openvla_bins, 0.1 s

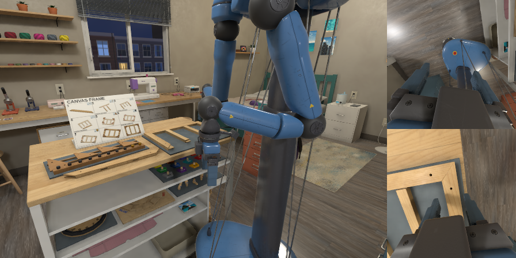R 71 -84 1524, -12 88 46, 79 -19 58, 54. L 51 150 684, 1 95 31, -12 -31 94, 94. Base. Camera 472, -1 -95 -31

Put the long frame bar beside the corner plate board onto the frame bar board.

128 127 128 128 128 128 145 128 128 128 128 128 128 255 128 128 128
